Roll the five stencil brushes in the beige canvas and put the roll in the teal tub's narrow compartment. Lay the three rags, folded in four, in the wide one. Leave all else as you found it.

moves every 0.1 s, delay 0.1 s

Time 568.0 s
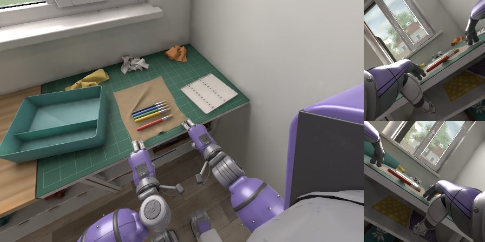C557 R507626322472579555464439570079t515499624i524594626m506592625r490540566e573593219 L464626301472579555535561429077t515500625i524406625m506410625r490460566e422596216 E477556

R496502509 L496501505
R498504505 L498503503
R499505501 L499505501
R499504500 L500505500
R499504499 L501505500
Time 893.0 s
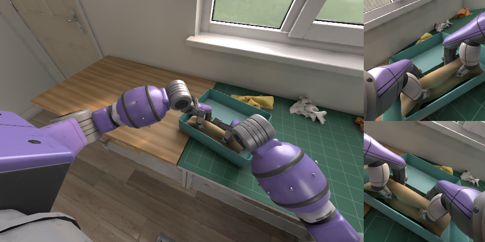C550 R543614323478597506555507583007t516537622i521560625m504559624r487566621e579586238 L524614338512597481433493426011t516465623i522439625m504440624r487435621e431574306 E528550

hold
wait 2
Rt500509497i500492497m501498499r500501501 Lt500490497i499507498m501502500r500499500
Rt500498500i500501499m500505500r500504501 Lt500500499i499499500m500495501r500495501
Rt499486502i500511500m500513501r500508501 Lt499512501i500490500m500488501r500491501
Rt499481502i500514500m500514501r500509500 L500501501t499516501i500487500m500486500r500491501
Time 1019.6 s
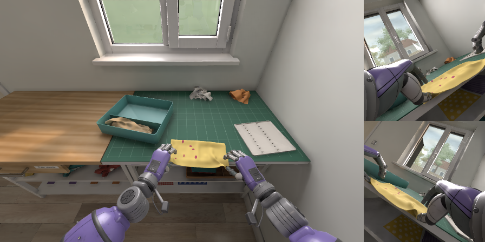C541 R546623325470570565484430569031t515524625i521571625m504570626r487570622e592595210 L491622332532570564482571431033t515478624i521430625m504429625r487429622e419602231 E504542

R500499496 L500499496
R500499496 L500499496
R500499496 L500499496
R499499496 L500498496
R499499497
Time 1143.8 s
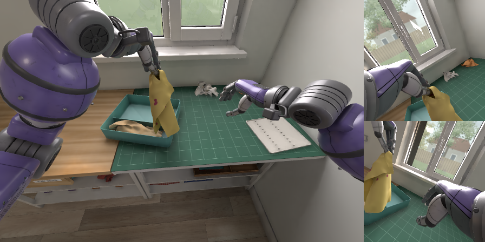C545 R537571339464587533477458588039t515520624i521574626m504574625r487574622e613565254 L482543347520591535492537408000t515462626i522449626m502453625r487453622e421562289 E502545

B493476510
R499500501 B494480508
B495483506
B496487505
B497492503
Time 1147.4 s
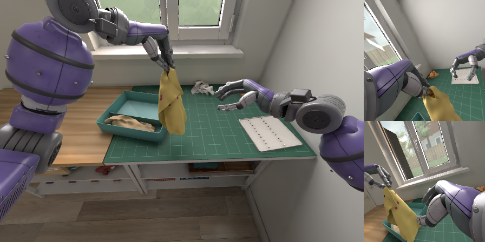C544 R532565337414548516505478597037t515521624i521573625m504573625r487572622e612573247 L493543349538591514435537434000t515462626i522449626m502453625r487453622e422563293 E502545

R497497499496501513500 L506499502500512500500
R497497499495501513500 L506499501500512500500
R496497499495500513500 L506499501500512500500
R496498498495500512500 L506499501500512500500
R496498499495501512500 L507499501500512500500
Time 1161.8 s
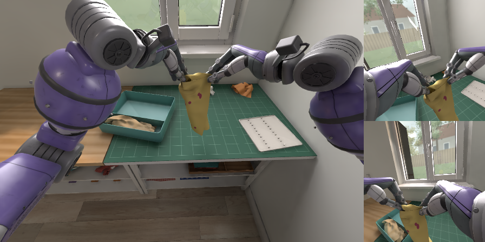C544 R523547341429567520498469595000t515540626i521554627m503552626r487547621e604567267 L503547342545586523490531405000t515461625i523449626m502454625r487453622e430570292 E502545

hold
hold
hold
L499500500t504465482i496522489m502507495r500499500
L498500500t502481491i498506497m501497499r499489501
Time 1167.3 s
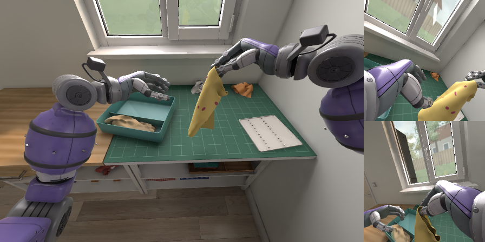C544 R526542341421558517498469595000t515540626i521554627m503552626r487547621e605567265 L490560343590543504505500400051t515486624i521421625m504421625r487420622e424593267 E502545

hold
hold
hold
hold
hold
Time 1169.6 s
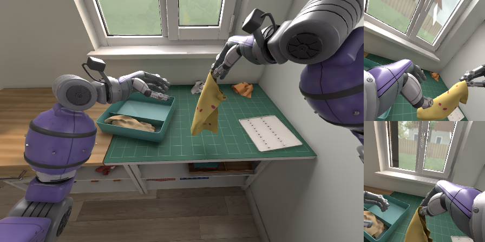C544 R525546344458587526510476597000t515540626i521554627m503552626r487547621e598556280 L490560343590543504505500400051t515486624i521421625m504421625r487420622e424593267 E502545

R498504504497508486500
R497504504498508486500
R497504504498508485500
R497505504497508485500
R498505503497508486500e481483514
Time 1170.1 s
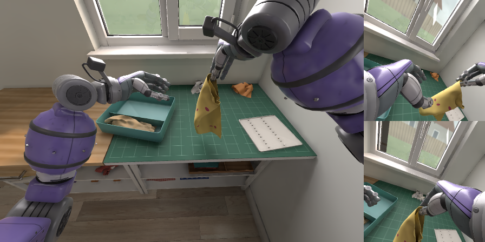C544 R525549346485595526518477596000t515540626i521554627m503552626r487547621e589549289 L490560343590543504505500400051t515486624i521421625m504421625r487420622e424593267 E502545

R497505503497508486500e484479512
R498504504497508486500e484476511
R497504504497508487500e484475510
R498504503498507489500e488480507
R499502502499505492500e490486505
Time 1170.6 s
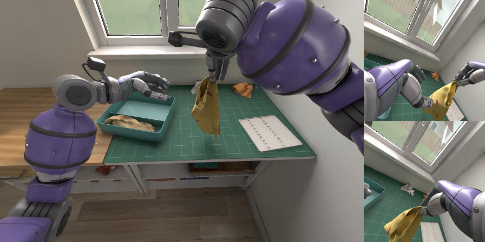C545 R522551347512597520525477594000t515540626i521554627m503552626r487547621e578537295 L486559342590543505506500400051t515486624i521421625m504421625r487420622e422592265 E502545

hold
R500501501500501499500
L500499500
R500500500
hold
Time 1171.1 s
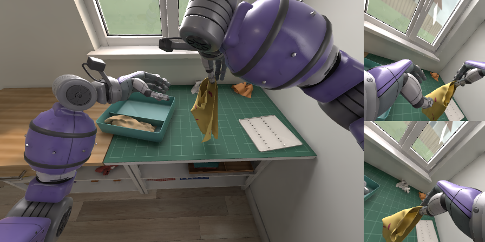C544 R525552349520596519529476592000t515540626i521554627m503552626r487547621e577535296 L490560343590543504505500400051t515486624i521421625m504421625r487420622e424593267 E502545

hold
hold
hold
hold
hold
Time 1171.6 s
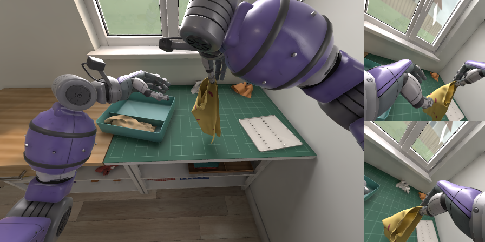C544 R525552349520596519529476592000t515540626i521554627m503552626r487547621e577535296 L489560343590543504505500400051t515486624i521421625m504421625r487420622e424593267 E502545

hold
hold
hold
hold
hold
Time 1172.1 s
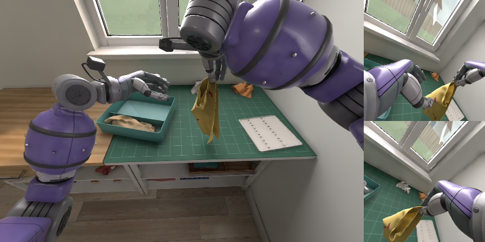C544 R525552349520596519529476592000t515540626i521554627m503552626r487547621e577535296 L489560343590543504505500400051t515486624i521421625m504421625r487420622e424593267 E502545

hold
hold
hold
hold
hold
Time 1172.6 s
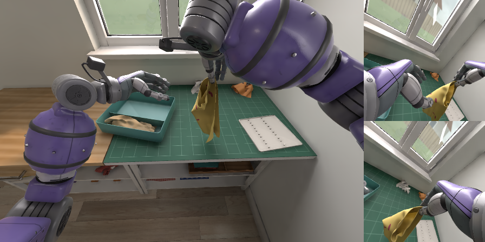C544 R525552349520596519529476592000t515540626i521554627m503552626r487547621e577535296 L489560343590543504505500400051t515486624i521421625m504421625r487420622e424593267 E502545

hold
hold
hold
hold
hold
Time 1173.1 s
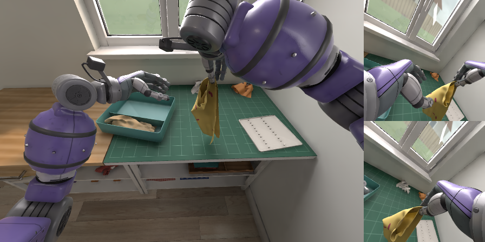C544 R525552349520596519529476592000t515540626i521554627m503552626r487547621e577535296 L489560343590543504505500400051t515486624i521421625m504421625r487420622e424593267 E502545

hold
hold
hold
hold
hold
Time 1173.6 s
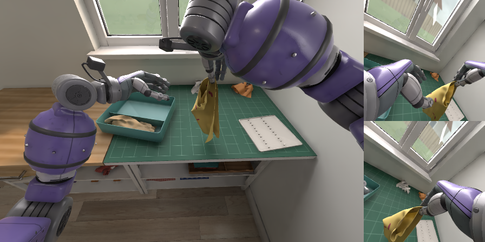C544 R525552349520596519529476592000t515540626i521554627m503552626r487547621e577535296 L489560343590543504505500400051t515486624i521421625m504421625r487420622e424593267 E502545

hold
hold
hold
hold
hold
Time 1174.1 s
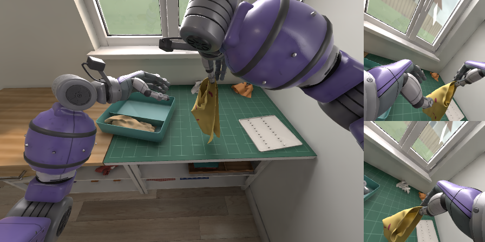C544 R525552349520596519529476592000t515540626i521554627m503552626r487547621e577535296 L489560343590543504505500400051t515486624i521421625m504421625r487420622e424593267 E502545

hold
hold
hold
R499500502500501500500e500496500 L501502500500498499500t500498500i500502500m500501500r500502500
R498501504500502500500e498493501 L501504501501495498500t500496500
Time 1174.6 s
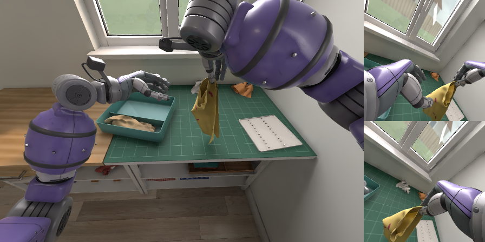C544 R525552349520596519529476592000t515540626i521554627m503552626r487547621e577535296 L489560343590543504505500400050t515486624i521421625m504421625r487420622e424593267 E502545

R497502507501503500500e495492502 L503506501501492498500t501491500i500505500m500502500
R497503508501504500500e495494502 L503508501501490498500t500498500i500501500m500501500
R497503509502505500500e491493503 L504509501501489498500t500501500
R497503509502506501500e491493503 L504510501501488497500
R497502509502506501500e493494502 L504509501501488497500
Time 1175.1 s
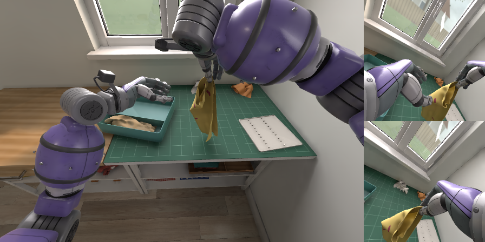C544 R524553353522596519536474590000t515540626i521554627m503552626r487547621e575531297 L491564344590539520521501402044t515482624i521423625m504422625r488422622e429598262 E502545

R497502509501505501500e490494503 L504508501501489498500
R497502510501505500500e491493502 L504508502501489498500e517510486
R497503510501505500500e490494502 L504510502501488498500e512509487
R497502509502505500500e490494502 L504509502502488497500e509507487
R497503509502505501500e490495502 L504509501501488497500e507506488
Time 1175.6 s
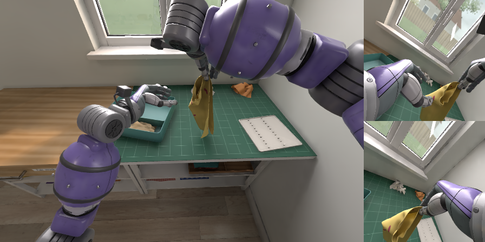C545 R519554357522596519544473586000t515540626i521554627m503552626r487547621e568527299 L490567344585535540542502409045t515483624i521423625m504422625r488422622e435603253 E502545

R497502509502505501500e489496502 L504508501501489497500e508505490
R497503510502505500500 L504509502501489498500e510505491
R496503510502505500500 L504510502501489498500e511505491
R497502509502505501500 L504509502501489498500e512504491
R497503509501506501500 L505509501501488497500e512504492
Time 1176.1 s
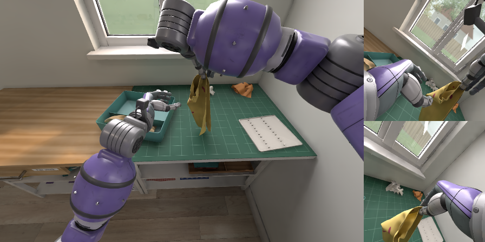C544 R521556363524595520553470580000t515540626i521554627m503552626r487547621e565526300 L494572347577530556559501419045t515483624i521423625m504422625r488422622e442606249 E502545

R497503509501505500500 L505509501501489498500e512503493
R497503507501504500500 L504507502501491498500e511502495
R498501505501503500500 L502505502501493499500e508501497
R499501503501502500500 L502503500e504501499
Le501501500
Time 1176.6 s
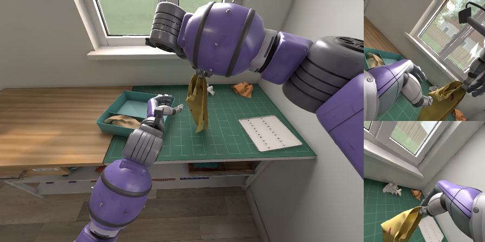C545 R516556365524595520558469576000t515540626i521554627m503552626r487547621e556526301 L493575347567526570572500431045t515483624i521423625m504422625r488422622e446607244 E502545

L500500500
hold
hold
hold
hold
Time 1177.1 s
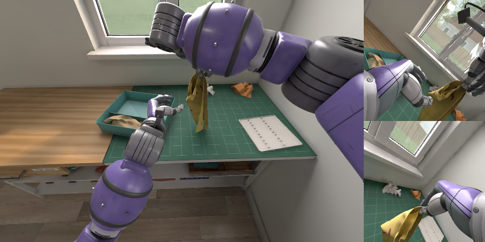C544 R520557366525595520559469574000t515540626i521554627m503552626r487547621e558527301 L496576348568526569571500430045t515483624i521423625m504422625r488422622e448608246 E502545

L500501501
hold
L499500501
hold
hold
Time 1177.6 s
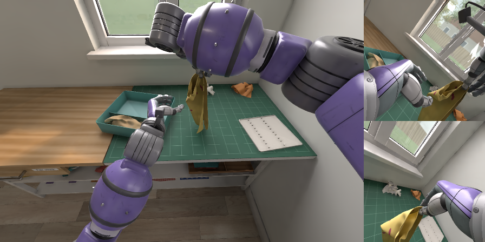C544 R520557366525595520559469574000t515540626i521554627m503552626r487547621e558527301 L496576348568526569571500430045t515483624i521423625m504422625r488422622e448608246 E502545

hold
hold
hold
hold
hold
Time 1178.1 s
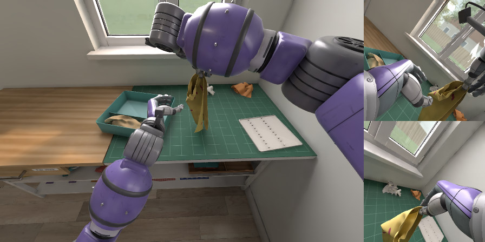C544 R520557366525595520559469574000t515540626i521554627m503552626r487547621e558527301 L496576348568526569571500430045t515483624i521423625m504422625r488422622e447608246 E502545

hold
L503500502500499499500e500499503
L506500504e499498507
L509500507e498496513
L512500510e497495517
L513500511500499500500e497493520
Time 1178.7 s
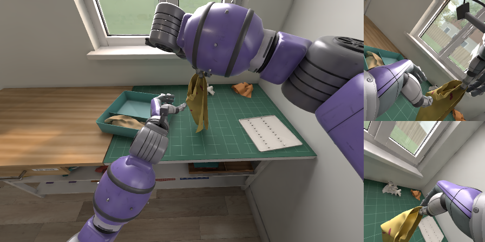C544 R520557366525595520559469574000t515540626i521554627m503552626r487547621e558527301 L499576351567526569572500430045t515483624i521423625m504422625r488422622e447607249 E502545

L513500511e497492520
L513500511500499501500e498492520
L514500512500499500500e499491520
L513500512500499500500e499491521
L512500510e499491519
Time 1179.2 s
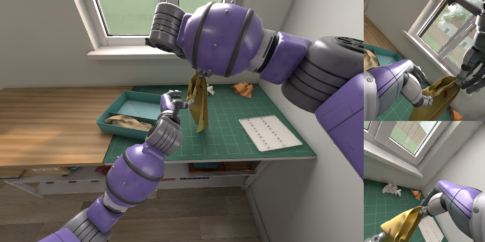C544 R520557366525595520559469574000t515540626i521554627m503552626r487547621e559527301 L506576357566526571573500432045t515483624i521423625m504422625r488422622e446603260 E502545

L510500508e499492516
L507499506500499500500e499493512
L504500503
L501500501
hold
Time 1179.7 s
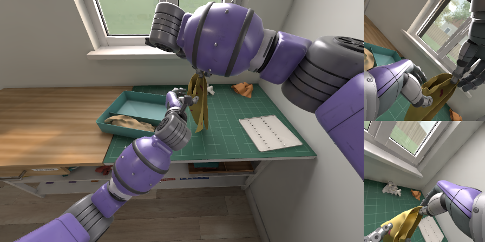C544 R520557366525595520559469574000t515540626i521554627m503552626r487547621e558527301 L509576360565526572574500433045t515483624i521423625m504422625r488422622e446600266 E502545

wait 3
L501500501i500501500m500501500r500501500e497498503
Lt500496500i500505500m500505500r500505500e495496505
L501501501e494495506
L501501501i500505500m500505500r500505500e494496505
L501501501t500497500i500505500m500505500r500505500
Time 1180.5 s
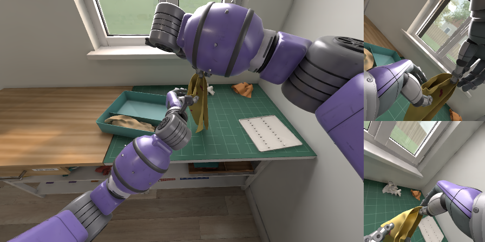C544 R520557366525595520559469574000t515540626i521554627m503552626r487547621e558527301 L510576360565526572574500433039t515481624i521427625m504426625r488426622e444598268 E502545

L501500502t500497500i500505500m500505500r500505500
Lt500497500i500505500m500505500r500505500
Lt500497500i500505500m500505500r500505500
Lt500497500i500505500m500505500r500505500
Lt500497500i500505500m500505500r500505500
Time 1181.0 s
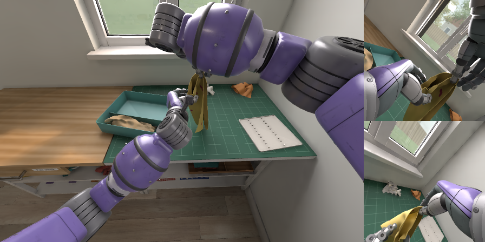C544 R520557366525595520559469574000t515540626i521554627m503552626r487547621e558527301 L510576361565526571574500433028t515477624i521434625m504434625r488433622e444598269 E502545

Lt500497500i500505500m500505500r500505500
Lt500497500i500505500m500505500r500505500
Lt500496500i500505500m500505500r500505500
Li500505500m500505500r500505500
Lt499496500i500505500m500505500r500505500
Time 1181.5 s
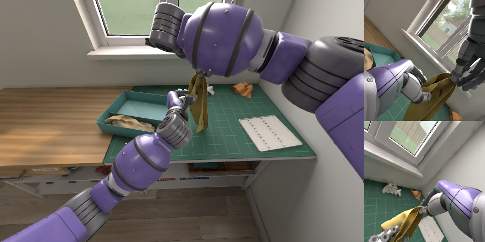C544 R520557366525595520559469574000t515540626i521554627m503552626r487547621e558527301 L510576361565526571574500433015t516472624i521442626m504442625r488441622e444598269 E502545

Lt499496500i500506500m500505500r500505500
Lt500496500i500506499m500505500r500505500
Lt500496500i500506499m500505500r500505500
Lt500495500i500505499m500505500r500505500
Lt500495500m500505500r500504500
